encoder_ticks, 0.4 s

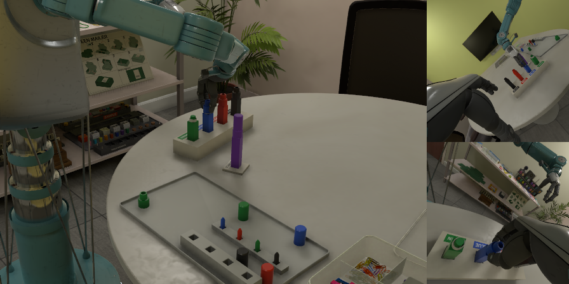R joints 74 52 -94 88 111 -46 -60, 468 -219 124, -1 -1 -100, 18 98 -1, 20, tips 14 30 124, 21 66 125, 4 64 125. L joints 68 24 -52 56 101 -69 -64, 592 103 234, 4 -26 -97, -17 95 -26, 96, tips 15 12 123, 21 -106 124, 4 -106 125. Torso joints 352. Base. Camera -444 -1375 747, 56 69 -45, 78 -62 2
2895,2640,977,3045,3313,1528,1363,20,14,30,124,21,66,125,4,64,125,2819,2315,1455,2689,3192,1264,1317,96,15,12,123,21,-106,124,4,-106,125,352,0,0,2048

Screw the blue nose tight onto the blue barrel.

2951,2699,861,3209,2922,1726,2014,5,16,44,121,21,58,123,4,59,123,2819,2315,1454,2688,3191,1264,1316,96,15,12,123,21,-106,124,4,-106,125,352,0,0,2048
